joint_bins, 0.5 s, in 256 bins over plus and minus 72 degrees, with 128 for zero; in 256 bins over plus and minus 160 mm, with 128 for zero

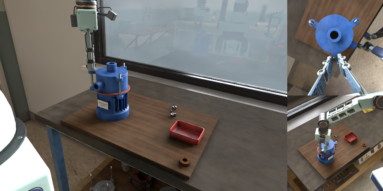R joints -15 41 39 95 -31 55 -83, 414 358 212, 0 0 -100, -52 -86 0, 19. Torso joints 439. Base. Camera 58 -273 423, 64 64 -42, 72 -69 4

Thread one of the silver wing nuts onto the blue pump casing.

110 121 101 128 149 122 228 42 128 128 128 128
